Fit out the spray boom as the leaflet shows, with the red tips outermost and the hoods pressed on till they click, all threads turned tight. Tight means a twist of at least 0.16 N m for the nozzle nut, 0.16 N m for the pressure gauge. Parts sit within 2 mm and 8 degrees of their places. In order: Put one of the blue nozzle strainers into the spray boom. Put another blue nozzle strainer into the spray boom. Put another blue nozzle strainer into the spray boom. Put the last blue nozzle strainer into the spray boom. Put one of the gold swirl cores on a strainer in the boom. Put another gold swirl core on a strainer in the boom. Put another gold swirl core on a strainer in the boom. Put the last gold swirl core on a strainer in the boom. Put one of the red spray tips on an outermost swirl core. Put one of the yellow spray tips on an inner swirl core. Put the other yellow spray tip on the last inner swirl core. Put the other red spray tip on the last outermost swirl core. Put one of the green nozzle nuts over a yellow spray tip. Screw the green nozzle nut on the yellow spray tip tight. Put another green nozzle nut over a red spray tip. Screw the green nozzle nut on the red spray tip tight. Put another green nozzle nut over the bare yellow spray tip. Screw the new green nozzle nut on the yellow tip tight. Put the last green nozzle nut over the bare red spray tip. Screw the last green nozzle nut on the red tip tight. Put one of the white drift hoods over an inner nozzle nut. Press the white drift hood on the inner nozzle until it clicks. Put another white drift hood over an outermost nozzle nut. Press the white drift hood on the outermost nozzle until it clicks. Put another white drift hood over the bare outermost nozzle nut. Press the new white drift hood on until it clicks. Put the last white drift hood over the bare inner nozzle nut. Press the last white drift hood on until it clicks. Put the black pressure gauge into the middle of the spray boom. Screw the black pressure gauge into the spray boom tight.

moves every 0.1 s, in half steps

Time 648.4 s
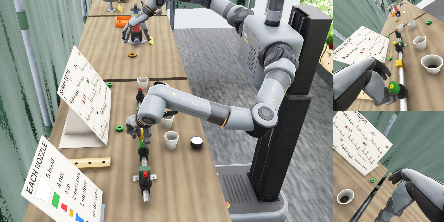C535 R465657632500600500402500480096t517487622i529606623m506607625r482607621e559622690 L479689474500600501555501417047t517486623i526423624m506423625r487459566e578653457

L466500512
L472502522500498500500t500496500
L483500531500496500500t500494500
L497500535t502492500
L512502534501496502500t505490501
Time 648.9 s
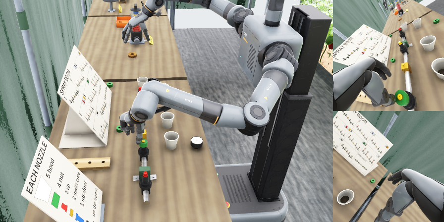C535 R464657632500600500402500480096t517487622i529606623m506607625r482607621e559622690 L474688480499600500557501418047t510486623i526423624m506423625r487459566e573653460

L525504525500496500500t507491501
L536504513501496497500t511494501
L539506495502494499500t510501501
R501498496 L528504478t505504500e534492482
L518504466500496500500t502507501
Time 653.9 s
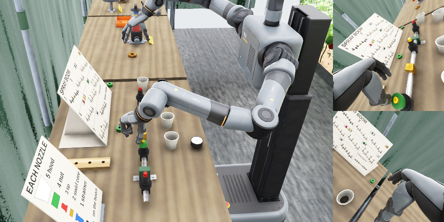C535 R464657632500600500402500480096t517487622i529606623m506607625r482607621e559621690 L475689479499600500577501436040t502479621i526423624m506423625r487459566e580653457

L539504504502494499500t520496502
L539504491t520505503
R504496499 L523506469501494497500t512511502
L505508458501494497500t505514502
L486510460501494497500t500515502
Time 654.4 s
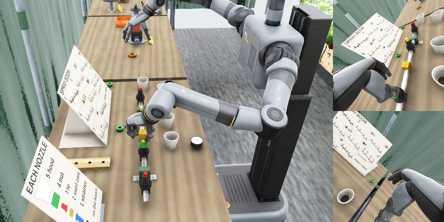C535 R465656633500600500402500480096t517487622i529606623m506607625r482607621e559622690 L480689475500600501579501439039t529479623i526423624m506423625r487459566e585653454

R496502495 L473508471500494500500t498513501
L470508493t496509501
R499500503 L469508508t494505501
R499500504 L475508519500498500500t493501501
L484510527500496500500t493496500
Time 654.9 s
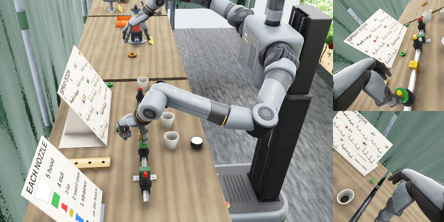C535 R465656632500600500402500480096t517487622i529606623m506607625r482607621e559621690 L474688475501600500581500442058t522497624i526423624m506423625r487459566e579653457

L500508530501496502500t493490500
L511508532t493484500
L521508525501498502500t498480500
L524508519503496501500t503477500
R499502504 L516506516t509477500
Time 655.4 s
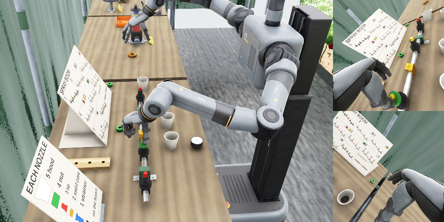C535 R465656632500600500402500480096t517487622i529606623m506607625r482607621e559621690 L477689479500600500583500444053t504493622i526423624m506423625r487459566e583654455

L507506515t513477500
Lt514477499
Lt516477499
R497502505 Lt518476498
L501506516t519475498
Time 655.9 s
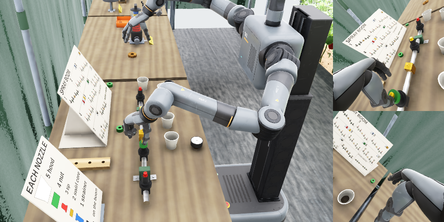C535 R465656632500600500402500480096t517487622i529606623m506607625r482607621e559621690 L478689478500600499583500444050t507489623i526423624m506423625r487459566e584654455

L510506509t521474497
R497502503 L517508501503496501500t521473497
L511508490t517474496
L497510480503496501500
L482506472502496499500t504491497
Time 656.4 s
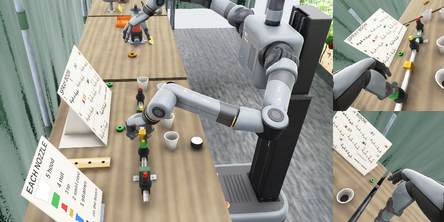C535 R465657634500600500402500480096t517487622i529606623m506607625r482607621e559622691 L479689476500600501584501446025t533464620i526423624m506423625r487459566e586653454

R498500494 L478504472502496499500t498500500
R497500492 L474504479500494500500t494508503
R497500492500498500500 L473506494t492514505
L478506510498496501500t491517505
L487506523t491519504
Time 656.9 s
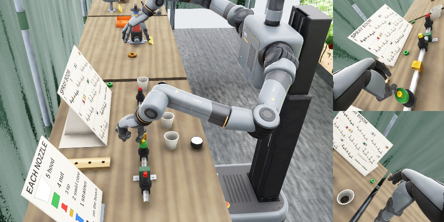C535 R464657632500600500402500479096t517487622i529606623m506607625r482607621e559622690 L473689475500600501586501449031t525470622i526423624m506423625r487459566e581654456

L501506529500498500500t491519502
R503500501 L514506529500498500500t490517501
L525506519500496500500t492516500e525494487
R503498501500502500500 L534506507t495515500e533494485
L537506490500496500500t497517501e533494485
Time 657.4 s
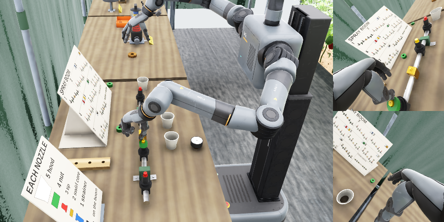C535 R464657633500600500402500480096t517487622i529606623m506607625r482607621e559622690 L476689481499600501587501451036t515475622i526423624m506423625r487459566e584654455

L534508476t499519501
L523510463499496498500t498523502
L509512453499496498500t495525501
R499498492 L490508457500496500500t494515499
L477504476t500496500
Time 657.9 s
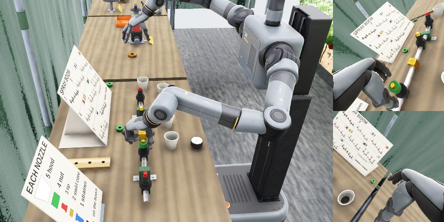C535 R464656631500600500402500480096t517487622i529606623m506607625r482607621e559622690 L479690471499600501589501455059t514498623i526423624m506423625r487459566e588653453

R500502506 L470498498500498500500t502488500
L470496510t503487500
R502500506 L475498519498498501500t502491500
L484500527500496500500t503493500
L496502533t505492500
